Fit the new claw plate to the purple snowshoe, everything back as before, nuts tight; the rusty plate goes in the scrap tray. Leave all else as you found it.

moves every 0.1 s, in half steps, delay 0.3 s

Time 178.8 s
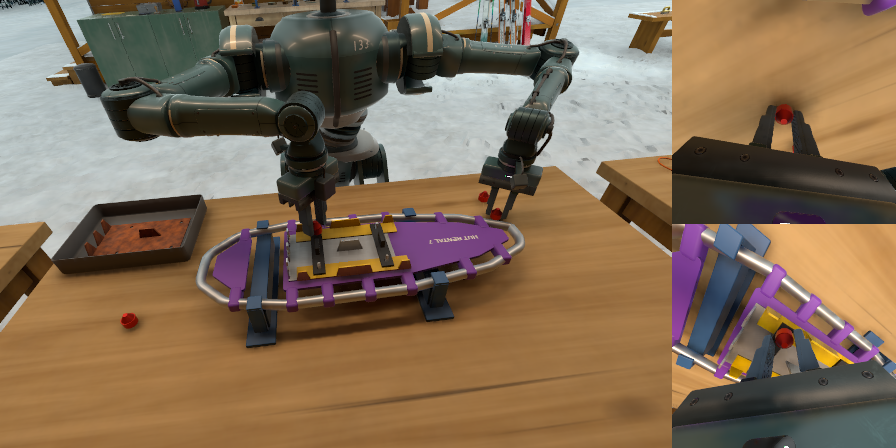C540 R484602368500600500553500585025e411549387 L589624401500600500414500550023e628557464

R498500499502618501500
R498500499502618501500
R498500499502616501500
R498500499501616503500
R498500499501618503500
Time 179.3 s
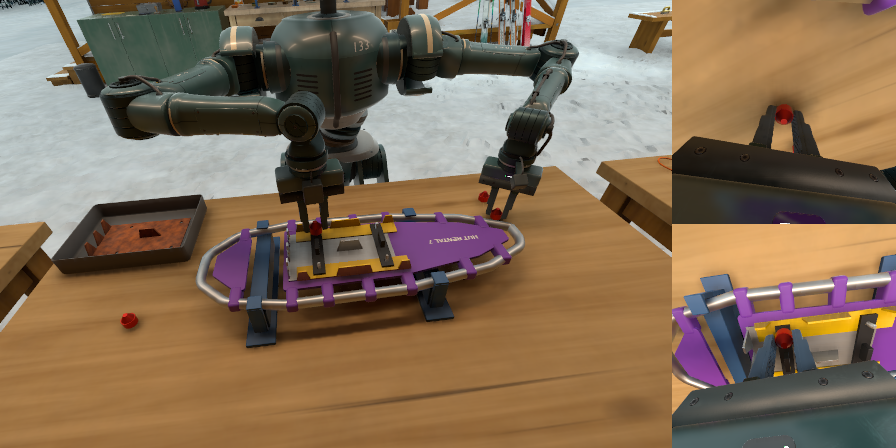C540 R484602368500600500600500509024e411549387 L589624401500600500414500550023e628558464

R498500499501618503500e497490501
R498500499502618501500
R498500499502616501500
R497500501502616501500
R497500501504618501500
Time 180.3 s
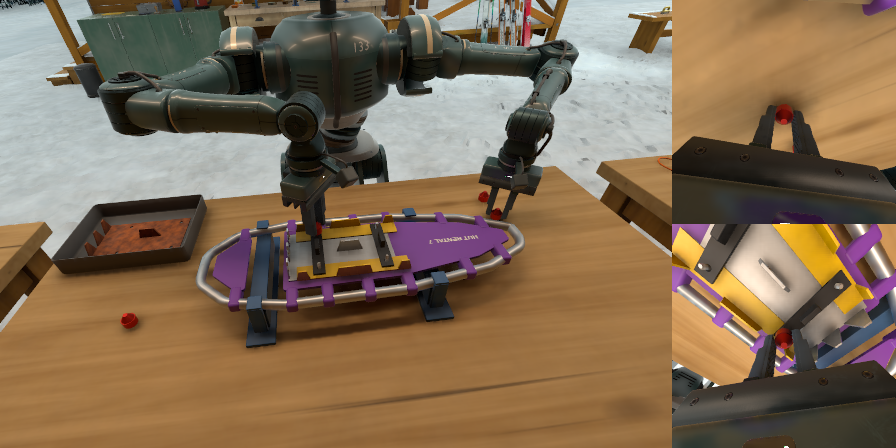C540 R484603368500600499445500416024e411547387 L589624401500600500414500550023e628558464

R497500501502616501500
R497500501503616499500
R497500501503618499500e499488502
R497500501502618501500
R499500502502618501500
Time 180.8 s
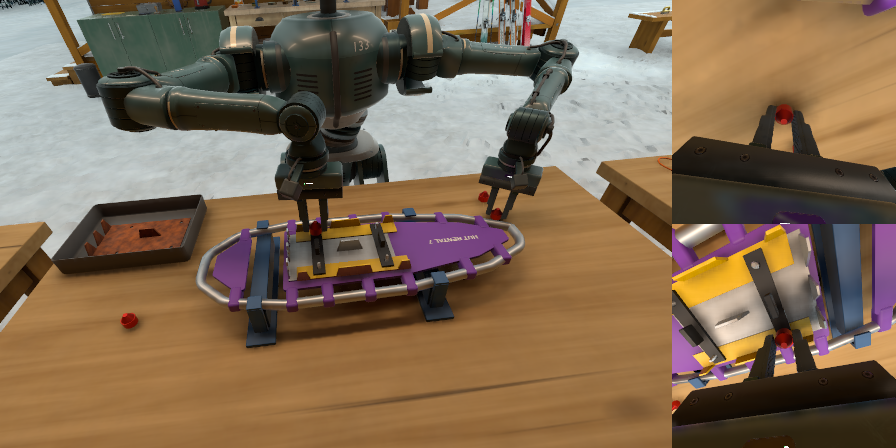C540 R484603368500600499401500512024e411545387 L589624401500600500414500550023e628558464

R499500502502616501500
R499500502502608501500
R499500502502566501500
R499500502502524501500
hold
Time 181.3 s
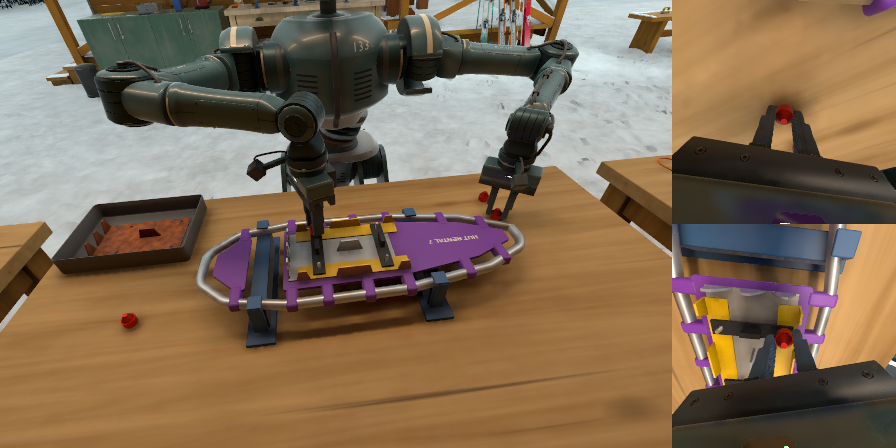C540 R484603368500600499469501595024e411543388 L589624401500600500414500550023e628558464

hold
R500500500502452501510
R500500500502406501504
R500500500500394500500
R500500500500392500500
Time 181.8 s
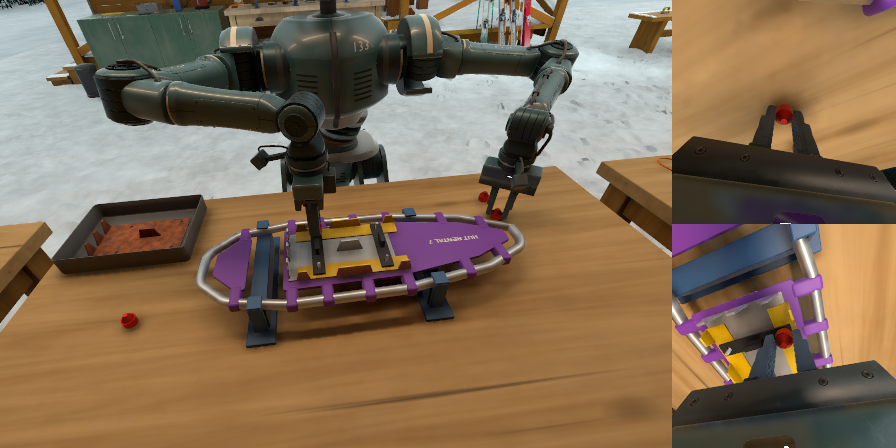C540 R484603368500600499498501600024e411542388 L589624401500600500414500550023e628558464

R498500499500392500500e500500500
R500500500500392500500
R500500500498390499500
R500500500498392499500
R500500500500392500500
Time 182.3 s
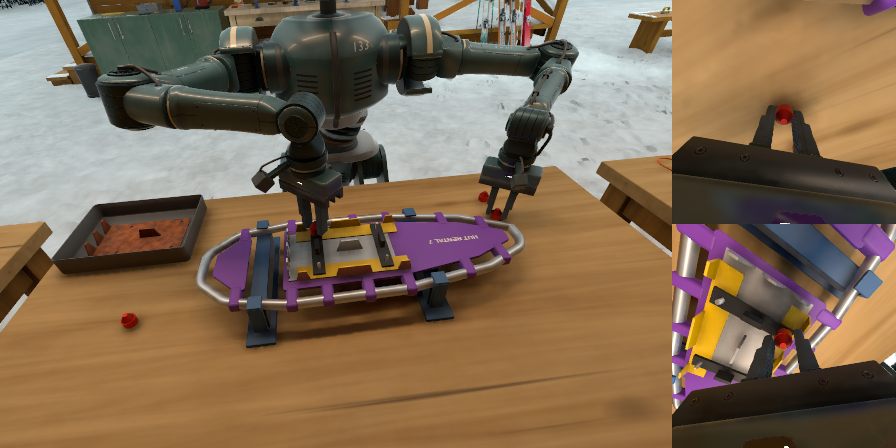C540 R484603368500600500417500555028e411544388 L589624401500600500414500550023e628558464

R500500500500390500500
R500500500500392500500
R500500500498392499500e500500500
R500500500499390497500
R500498500500390500500
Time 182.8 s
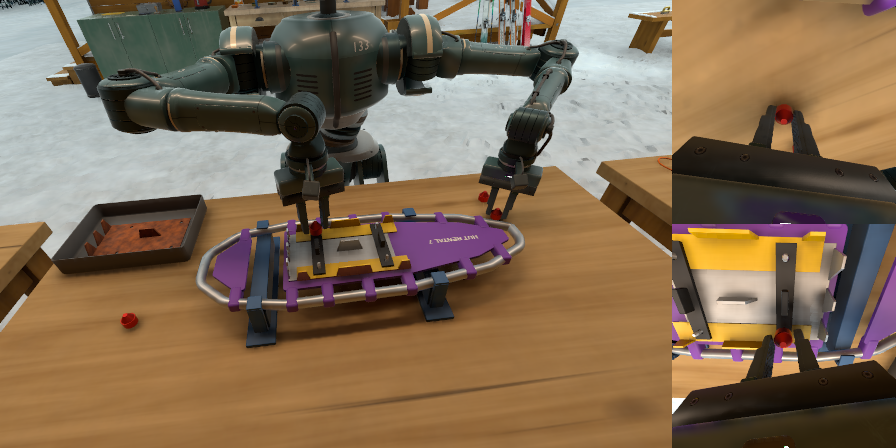C540 R484603368500600500410500455028e411546387 L589624401500600500414500550023e628558464

R500500500500392500500
R500500500500392500500
R500500500498392499500
R500500500498392499500e500500500
R500500500500392500500
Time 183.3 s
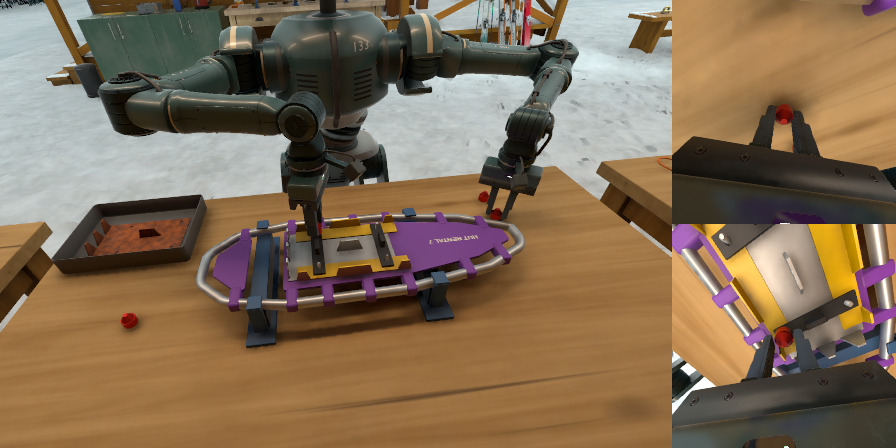C540 R484603368500600500493500400028e411547387 L589624401500600500414500550023e628558464

R500500500500392500500
R500500500500390500500
R500500500500392500500
R500500500500392500500
R500500500498390499500e497496501
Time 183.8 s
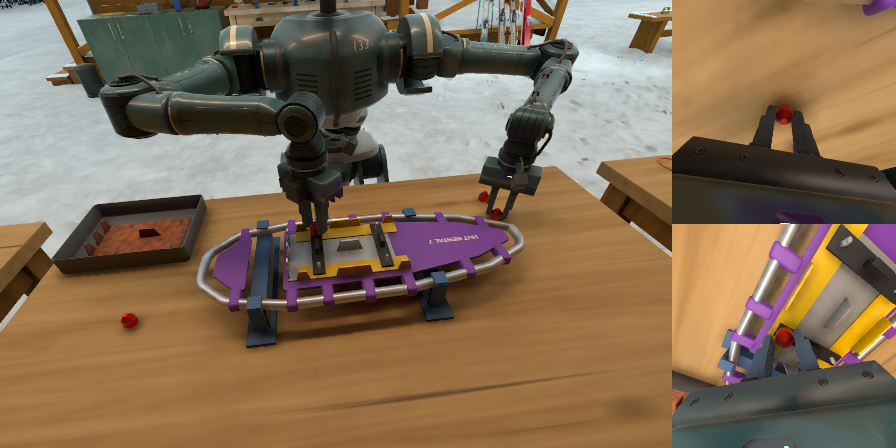C540 R484603368500600500583500444028e411548387 L589624401500600500414500550023e628557464

R500500500498390499500
R500498500500392500500
R500500500500392500500
R500502500500406500472
R500500500500488500500
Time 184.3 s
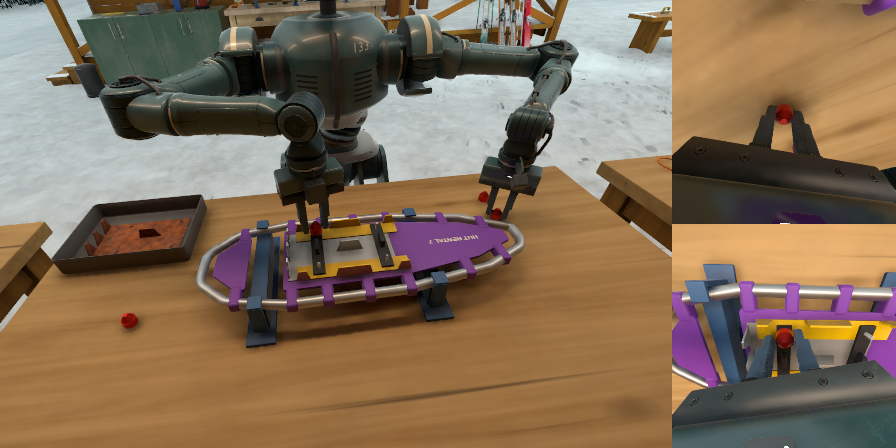C540 R484603368500600500590500543028e411549387 L589624401500600500414500550023e628558464

R500498500500574500500
R500498500500610500500e497490501
R501500498500616500500
R501500498502618501500
R499500497502618501500
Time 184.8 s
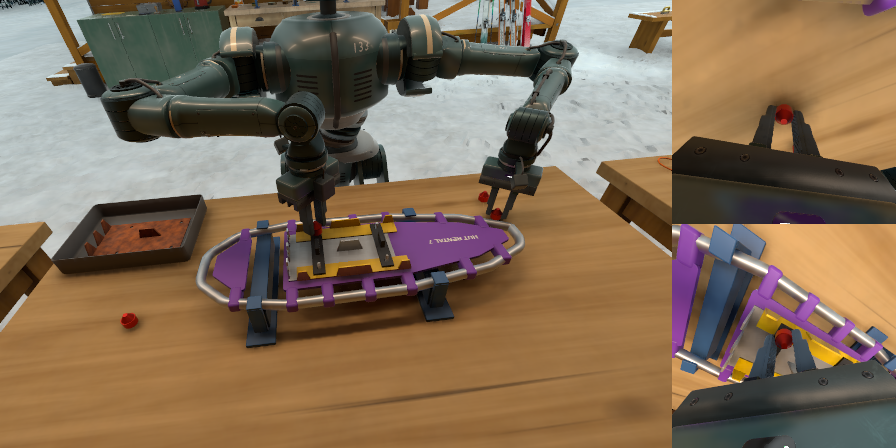C540 R484603369500600500572500569023e411550387 L589624401500600500414500550023e628558464

R499500497500618500500
R499500497499618502500
R496500499501618503500
R496500499502618501500e497490501
R496500499502616501500
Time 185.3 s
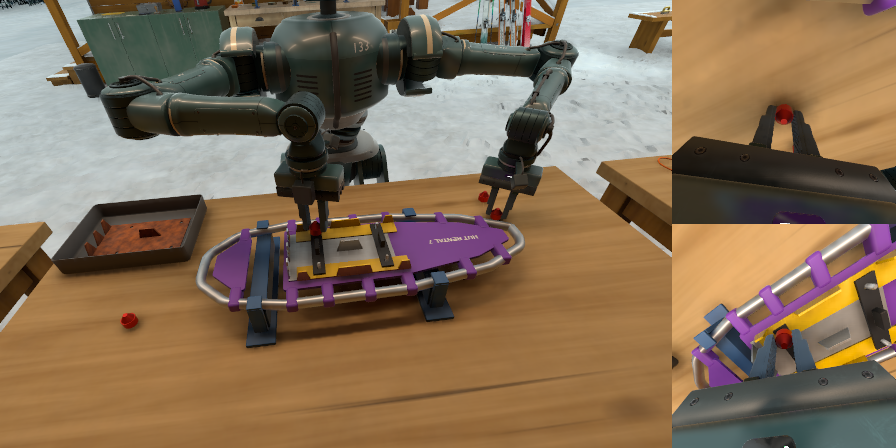C540 R484603369500600500597500476023e411549387 L589624401500600500414500550023e628558464

R496500499501618503500
R496500501501618503500
R496500501501616503500
R496500501502618501500
R496500501502618501500
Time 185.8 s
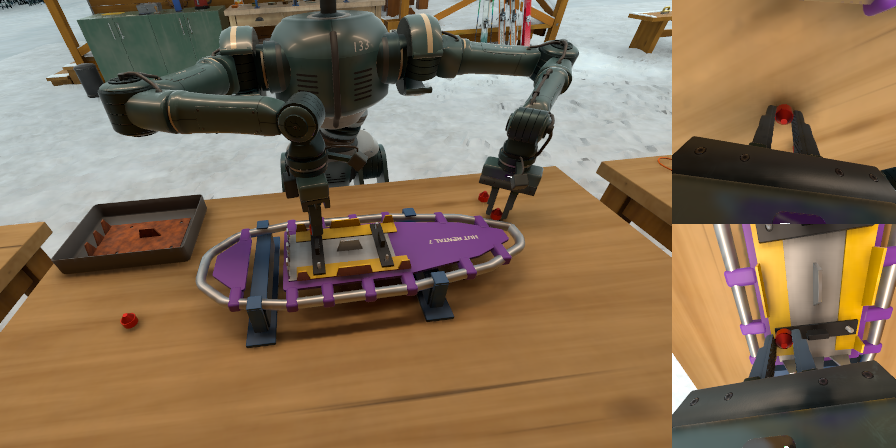C540 R484603368501600500521500402023e411547387 L589624401500600500414500550023e628558464

R496500501504616501500e502488501
R497500503504616501500
R497500503502618501500
R497500503502618501500
R497500503502616501500
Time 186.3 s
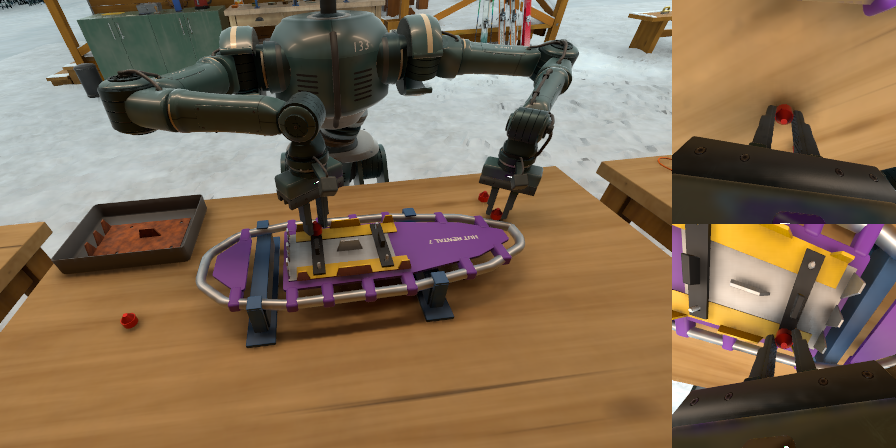C540 R484603368500600500415500448023e411546387 L589624401500600500414500550023e628558464

R497500503502616501500
R499500502502618501500
R499500502502618501500
R499500502502618501500e502488501
R499500502502608501500
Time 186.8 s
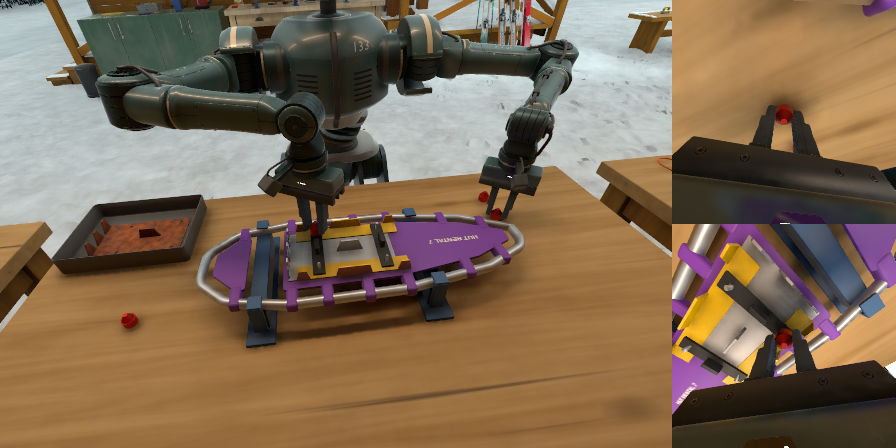C540 R484603368500600499410501544023e411544388 L589624400500600500414500550023e628558464

R499500502502566501500
R499500502503524499500
hold
hold
R500500500500450500510
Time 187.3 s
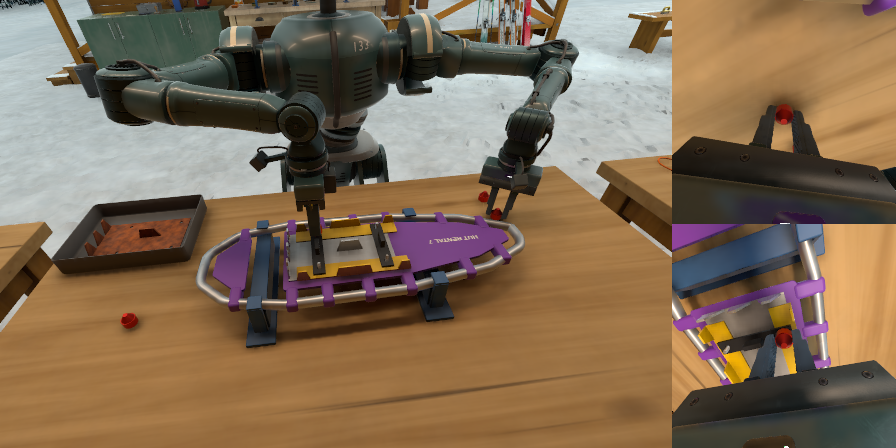C540 R484603368500600499493501600023e411542388 L589624401500600500414500550023e628558464

R500500500500400500505
R500500500500384500500
R500500500500382500500
R500500500500384500500e500500500
R500498500498384499500
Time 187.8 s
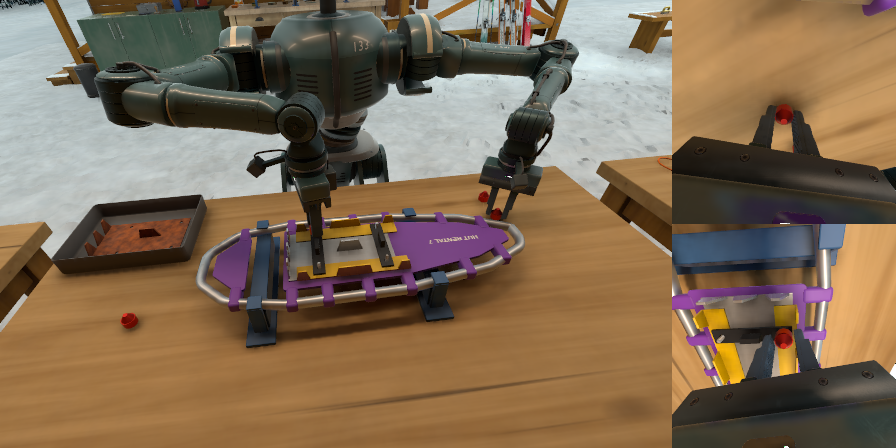C540 R484603368500600500472500596028e411544388 L589624401500600500414500550023e628558464

R500498500498382499500
R500500500498382499500
R500500500498384499500
R500500500500382500500
R500500500500382500500
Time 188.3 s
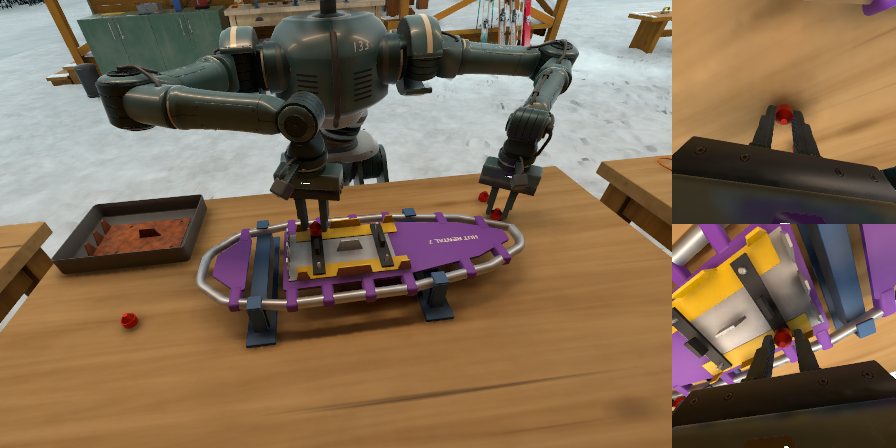C540 R484603368500600500400500506028e411545388 L589624401500600500414500550023e628558464

R500500500500384500500e500500500
R500500500498384499500
R500500500498384499500
R500500500500384500500
R500500500500382500500
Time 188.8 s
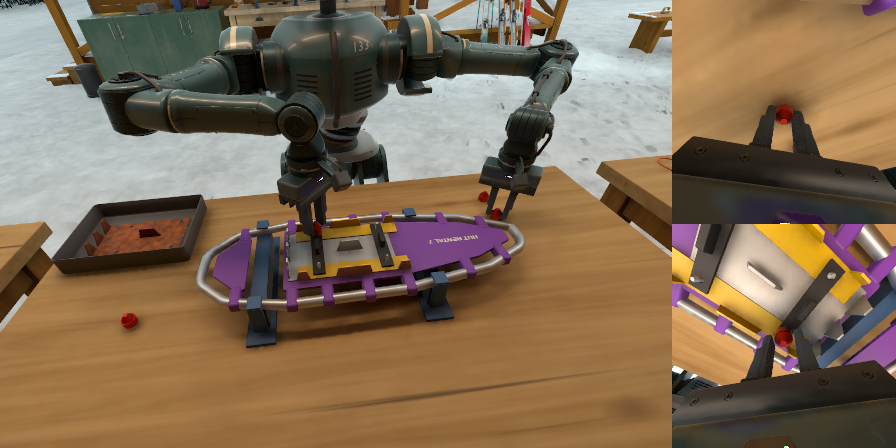C540 R484603368500600500452500412028e411547387 L589624401500600500414500550023e628558464

R500500500500382500500e500498500
R500500500500384500500
R500500500500384500500
R500500500500382500500
R500500500499382497500
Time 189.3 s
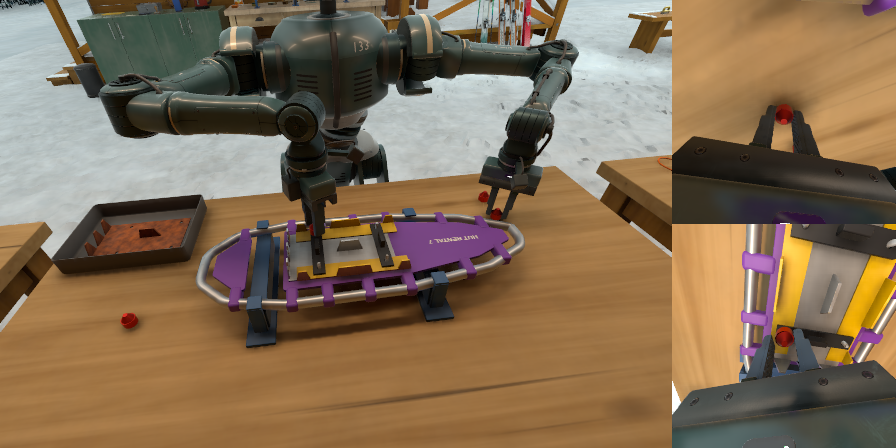C540 R484603368500600500558500418028e411548387 L589624401500600500414500550023e628558464

R500500500499384497500
R500500500500384500500
R500500500499382502500e500496500
R500500500498384499500
R500498500498400499472
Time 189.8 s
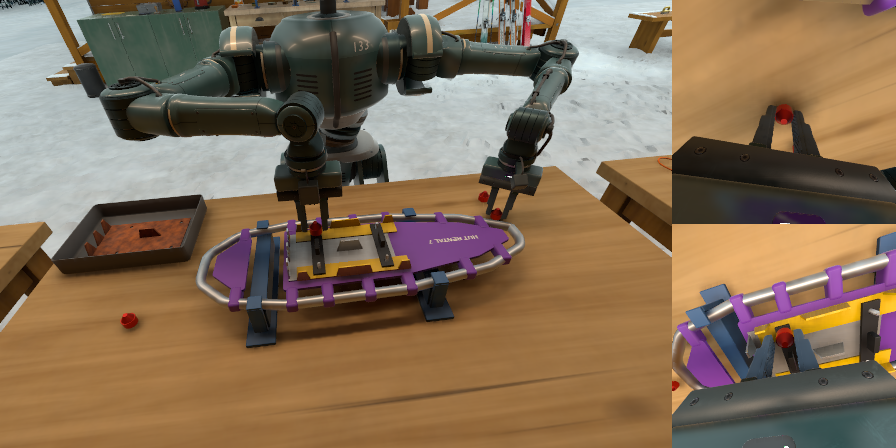C540 R484603368500600500599500516028e411549387 L589624401500600500414500550023e628558464

R500500500500482500500
R501500498500572500500
R501500498502610501500
R501500498502616501500
R501500498500618500500e500492500
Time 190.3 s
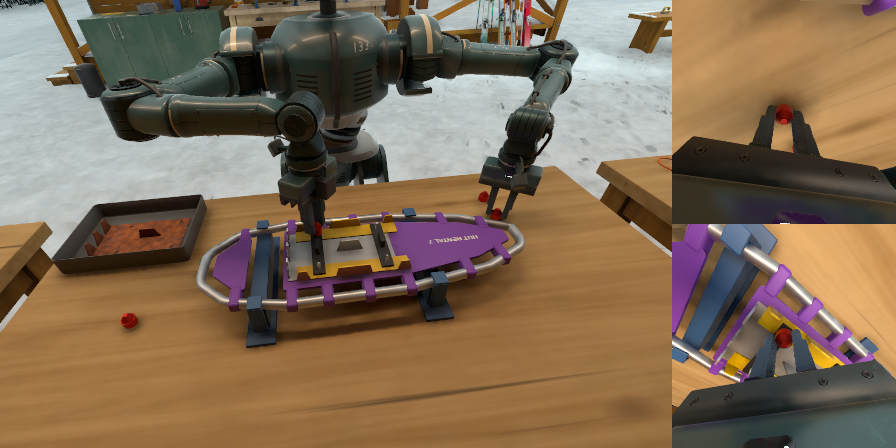C540 R484602369500600500557500582022e411549387 L589624401500600500414500550023e628558464

R499500497500618500500
R499500497500618500500
R499500497502618501500
R497500497502618501500
R496500499502620501500e502490501
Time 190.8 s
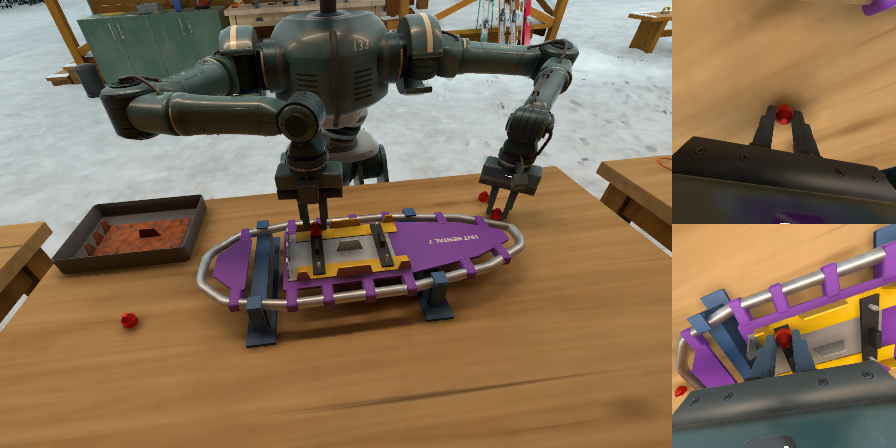C540 R484603369500600500599500488022e411548387 L589624401500600500414500550023e628557464

R496500499501620503500
R496500499501618503500
R496500499501618503500
R496500501502618501500
R496500501504618501500
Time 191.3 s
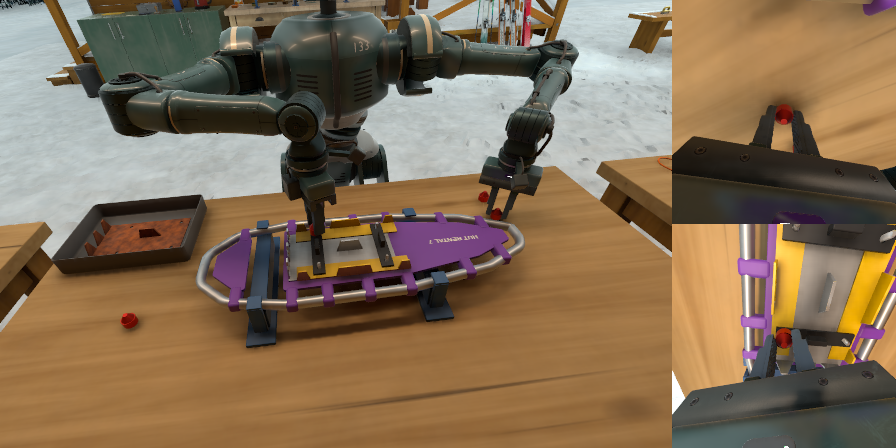C540 R484603368501600500531500405022e411547387 L589624401500600500414500550023e628558464

R495500503504618501500
R495500503504618501500
R495500503504618501500e502486501
R497500503504618501500
R497500503502618501500
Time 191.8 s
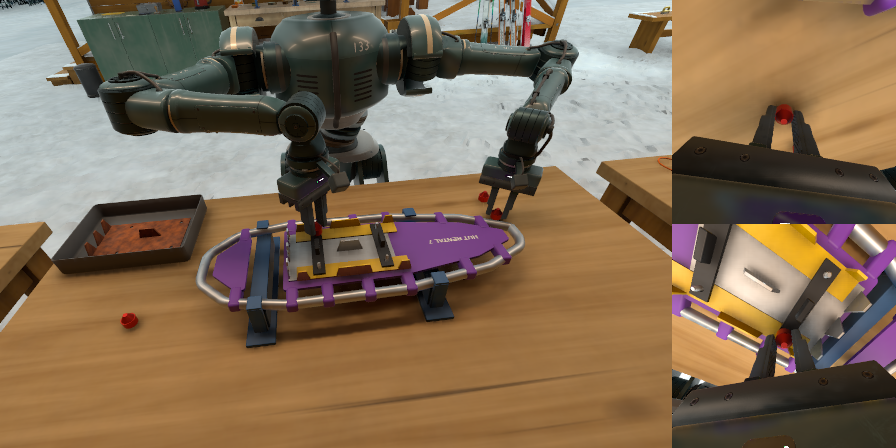C540 R484603368501600499429500430022e411547387 L589624401500600500414500550023e628558464

R497500503502618501500
R499500504504618501500
R499500504504618501500
R499500504502618501500
R499500502502618501500
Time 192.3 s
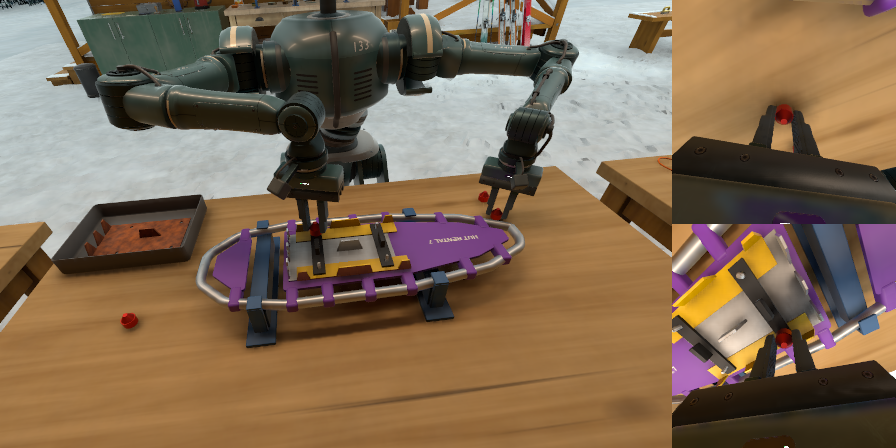C540 R484603368500600499403500523022e411544388 L589624400500600500414500550023e628558464

R499500502502610501500
R499500502502566501500
R502500501503522499500
hold
hold
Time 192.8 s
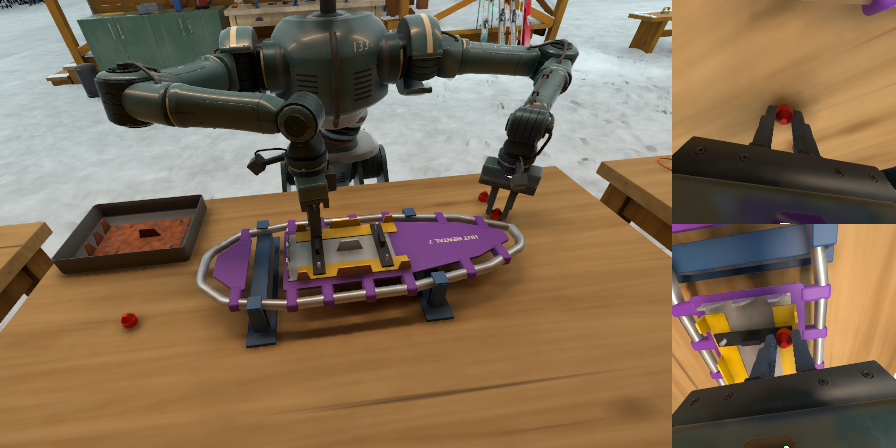C540 R484603368500600499488501599022e411543388 L589624401500600500414500550023e628558464

R500500500500450500510e504496499
R500500500500402500506
R500500500500388500500
R500500500500386500500
R500500500500384500500
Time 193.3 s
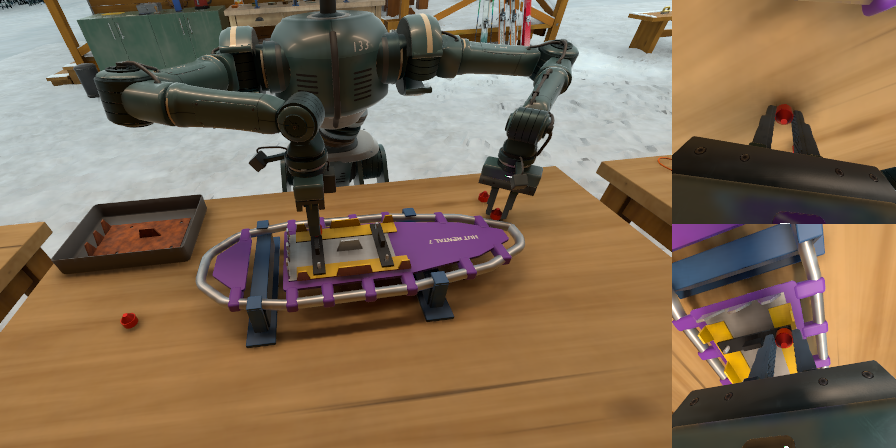C540 R484603368500600499483501599028e411543388 L589624401500600500414500550023e628558464

R500500500500384500500
R500500500500386500500
R500500500498386499500e500500500
R500500500498384499500
R500500500500384500500
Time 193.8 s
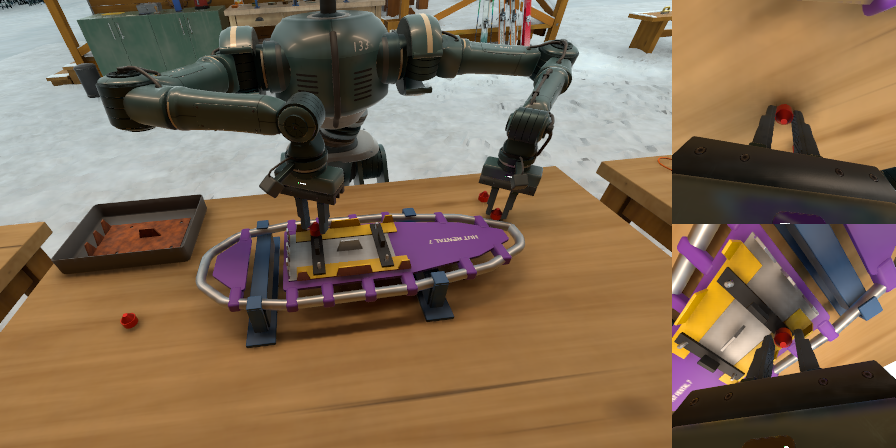C540 R484603368500600500405500530028e411545387 L589624401500600500414500550023e628558464

R500500500500386500500
R500500500498386499500
R500500500498386499500
R500500500500386500500
R500500500500386500500e500500500
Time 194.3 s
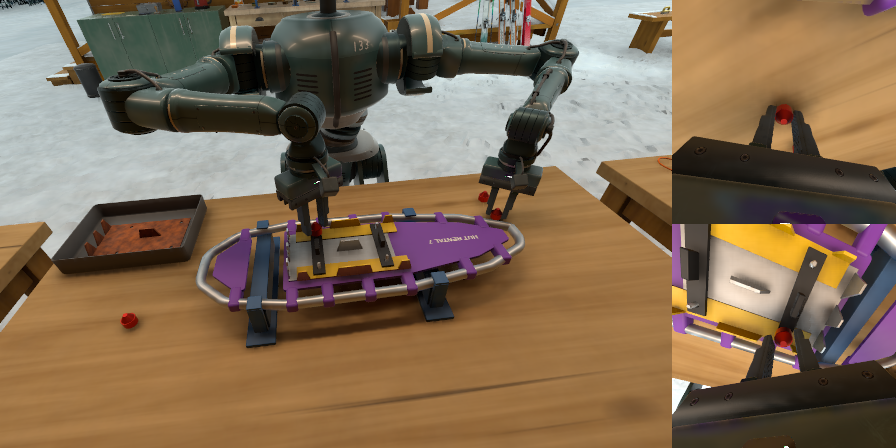C540 R484603368500600500430500429028e411546387 L589624401500600500414500550023e628558464

R500500500500384500500
R500500500500386500500
R500500500500386500500
R500500500500386500500
R500500500500384500500
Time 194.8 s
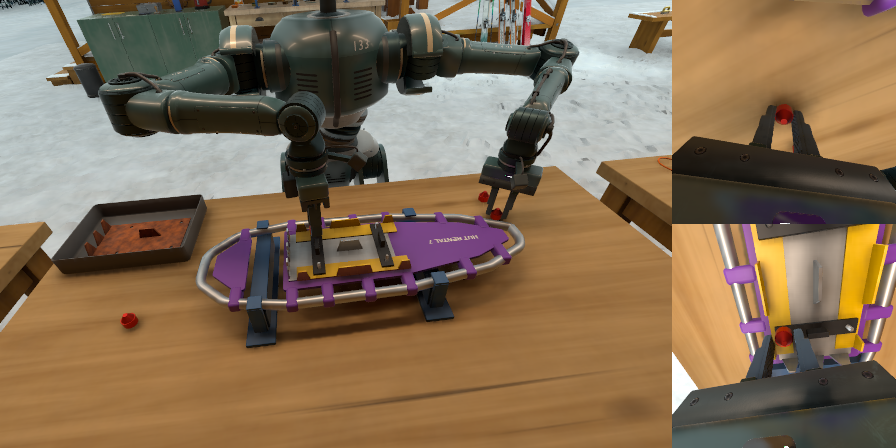C540 R484603368500600500521500402028e411547387 L589624400500600500414500550023e628557464

R500500500499384497500e497498501
R500500500499402497472
R500500500500482500500
R497500501501566503500
R497500501501604503500
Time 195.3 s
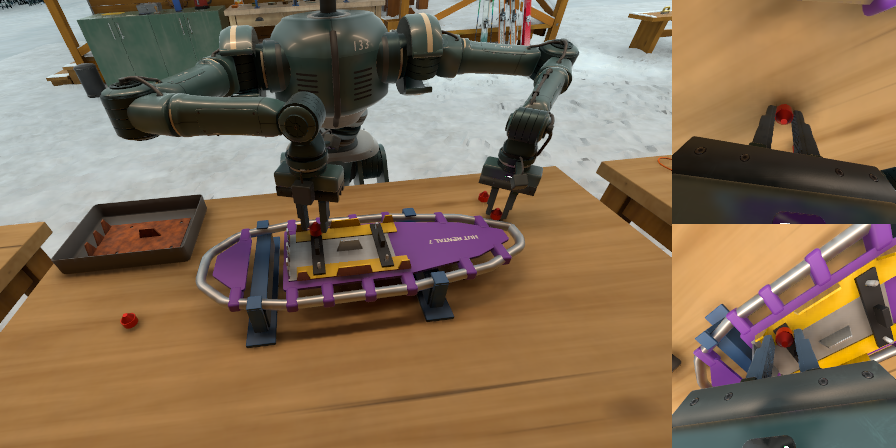C540 R484603368500600500599500485028e411549387 L589624401500600500414500550023e628558464

R497500501502612501500
R497500501502614501500
R497500501502612501500e504490499
R497500501502612501500
R497500501504614501500
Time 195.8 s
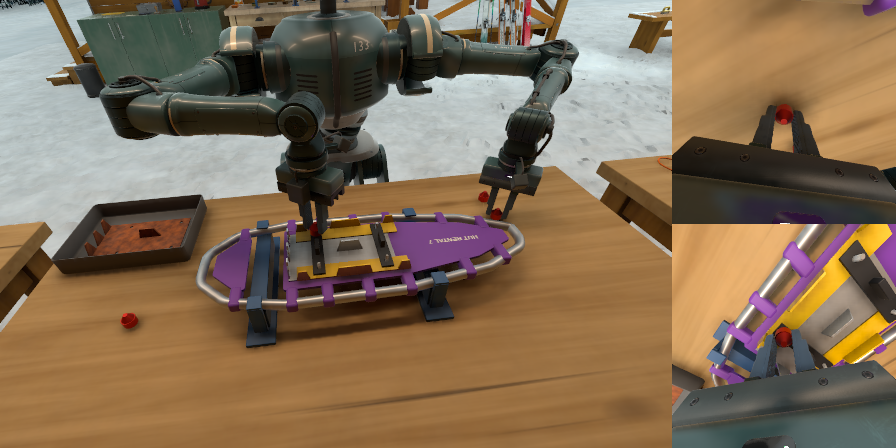C540 R484603368501600500581499441022e411548387 L589624401500600500414500550023e628558464

R497500501504612501500
R497500501502612501500
R497500501502612501500
R497500501502608501500
R497500501502584501500e502490501
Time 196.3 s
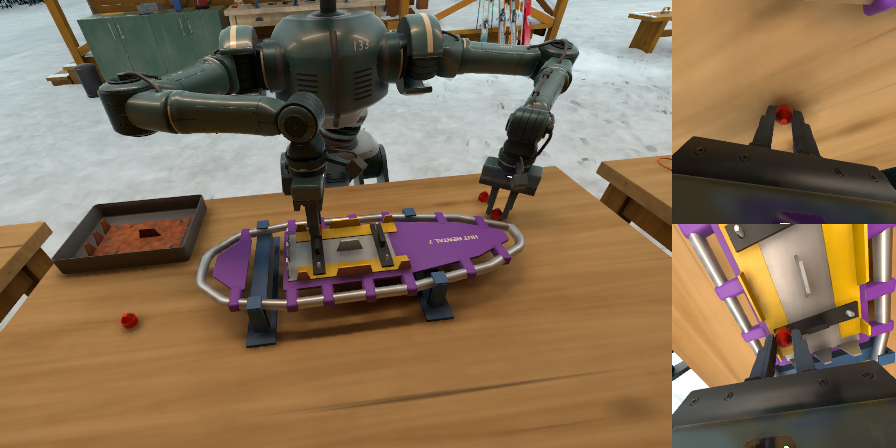C540 R484603368500600500487500401022e411547387 L589624401500600500414500550023e628557464

R497500501502560501500
R497500501502550501500
R497500501502546501500
R497500501502546501500
R497500501503546499500
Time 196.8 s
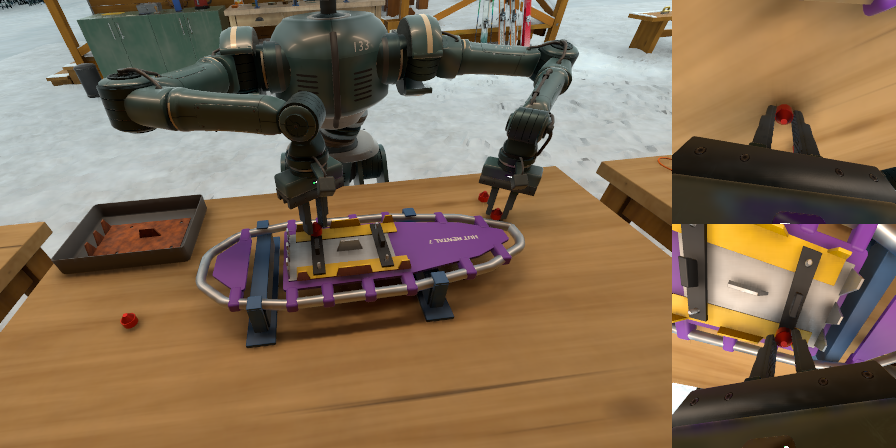C540 R484603368500600499416500446022e411546387 L589624401500600500414500550023e628558464

R497500501503546499500
R497500501502546501500
R498500499502536501500
R497500501502524501500
R497500501500518500500
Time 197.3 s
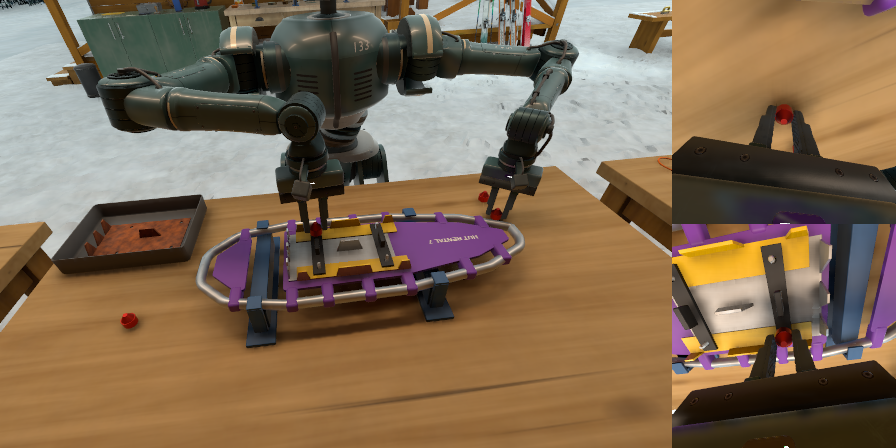C540 R484603368500600500402500481022e411545387 L589624401500600500414500550023e628558464

R500500500500500500500
hold
hold
hold
hold
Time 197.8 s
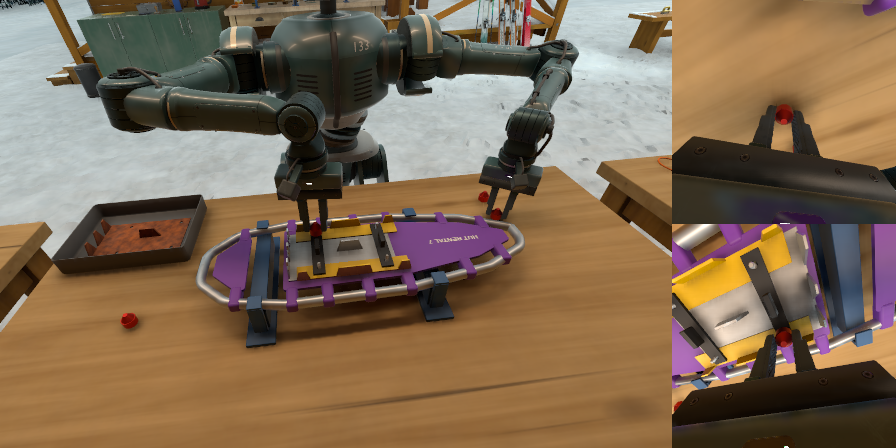C540 R484603368500600500400500503022e411545387 L589624401500600500414500550023e628558464

R500500500500498500510
R500500500500498500506
hold
hold
hold
R500490500 L500490500
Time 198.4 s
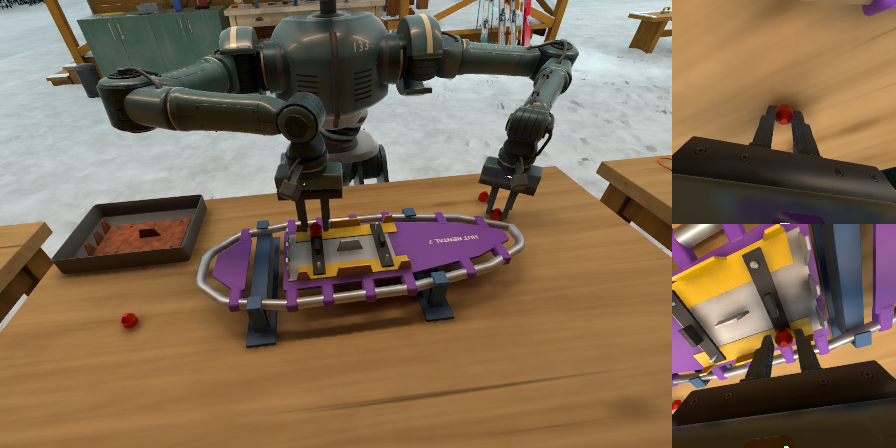C540 R484603368500600500400500502030e411545387 L589624401500600500414500550023e628558464

R500476500 L500474500
R498458499 L488450492500484500500
R496444499500500500512 L473430481500462500500
R476448490500498500500 L453428464501438498500
R448458477500496500500 L432436449501418498500
R421480466500494500500 L418450440500410500500
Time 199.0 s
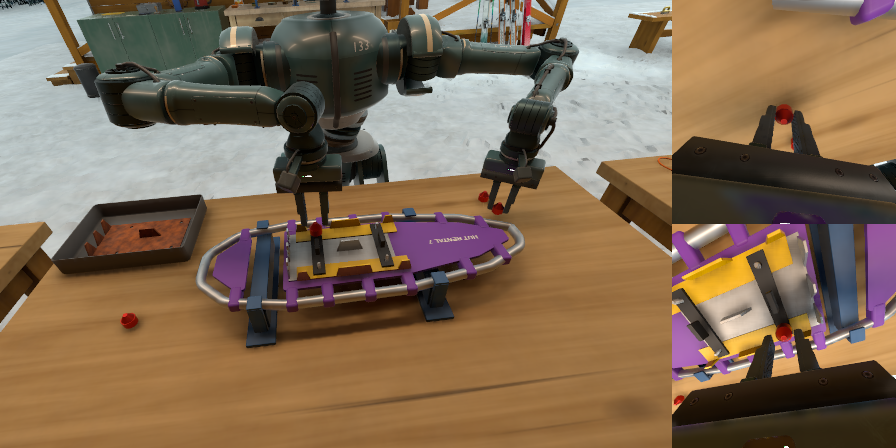C540 R484597368500600500400500502028e411543388 L588618400500600500411500546023e628557463

R402500458500492500500 L413460437500408500500e462498395
R394514456500490500500 L411468436500406500500e451494396
R394522456500490500500 L409474435498406499500e442496400
R396528456500490500500 L410480433498406499500e434492405
R398530457499490502500e454512533 L410484433498406499500
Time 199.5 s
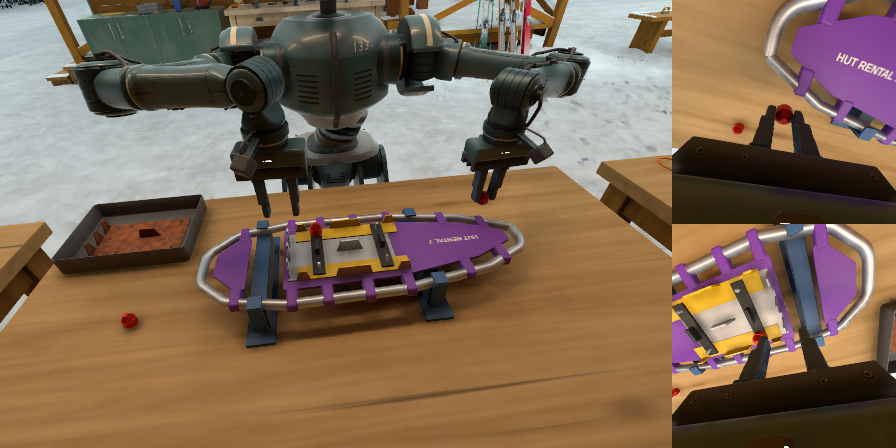C540 R467589362500600500400500497040e399541393 L569602386500600501404500473023e621558439

R399532455499490502500 L408488433498406499500
R398536457497490501500 L408492433497408501500
R400540458498490499500 L408498433497408501500
R400542458500490500500 L410500433498410499500
R402544458499490502500 L420506441498422499500
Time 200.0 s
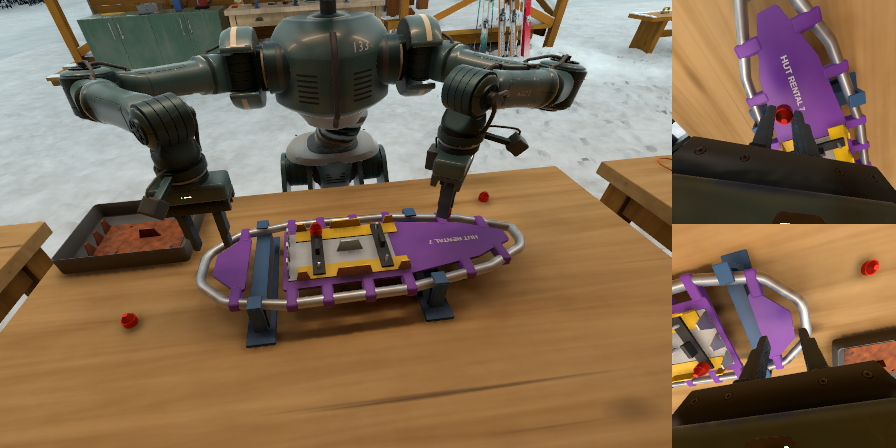C540 R438596350500600501401500487040e385546403 L543596368500600500461501408023e601555413

R406546459497492501500 L436512452497440501500
R421544466498492499500 L458514468497464501500
R435540473500494500500 L477516480
R456532480499496502500 L490510491
R476524488 L499504497500500500500
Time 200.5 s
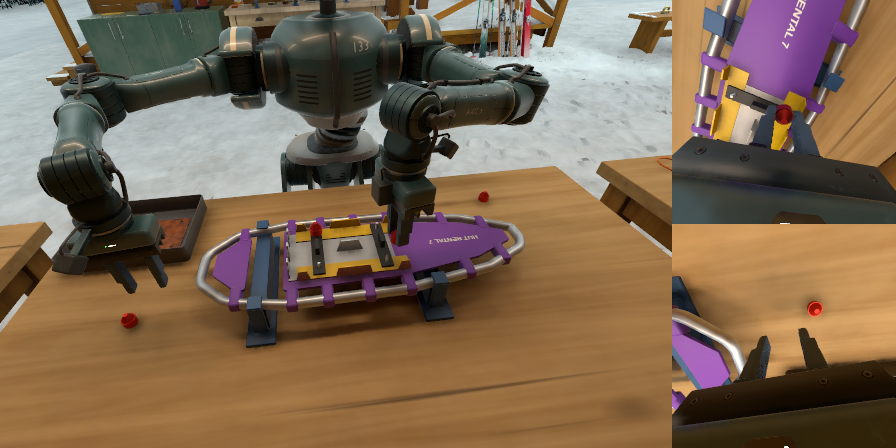C540 R410609338500600500402500479040e380551407 L520597351500600500535500406023e576555399

R491514495
hold
hold
hold
hold
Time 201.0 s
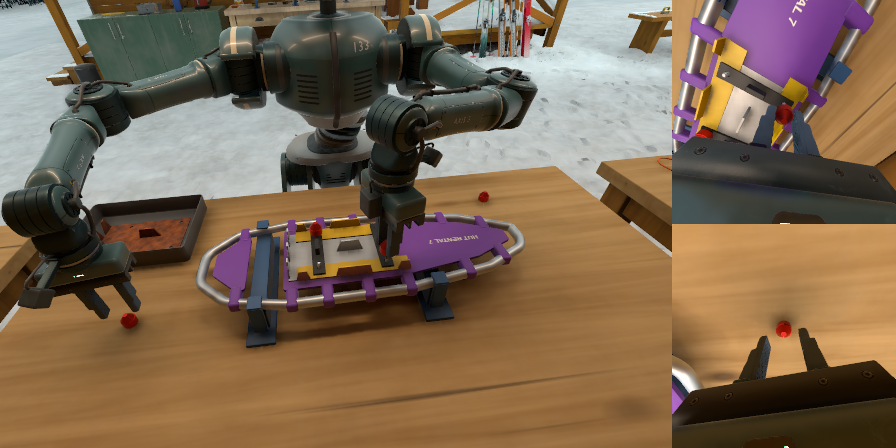C540 R400617334500600500403500475040e381555406 L517599349500600500541500409023e572555398

R500502500 L500502500
R500508500 L500506500
R500512500 L500510500
R500510500 L500510500
R500510500 L500508500
R500510500 L500508500
R500512500 L500510500
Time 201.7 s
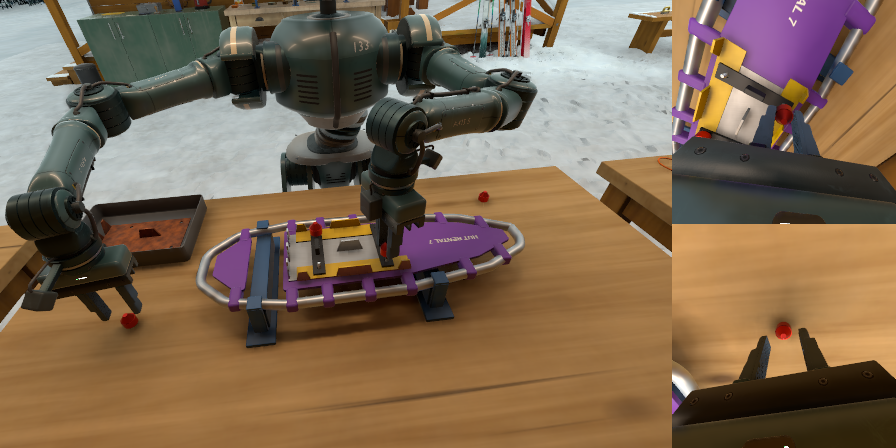C540 R399618334500600500403500475040e381555406 L517600349500600500541500409023e573556398

R500512500 L500510500
R500510500 L500506500
R500510500
R500512500
R500512500
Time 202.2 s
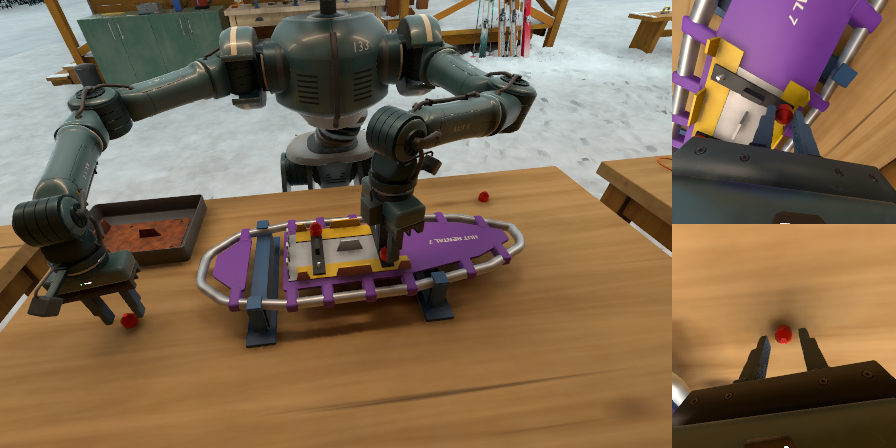C540 R400621334500600500403500475040e381556406 L517603349500600500541500409024e573557398

hold
R500502500
R500500500500500500460
hold
hold
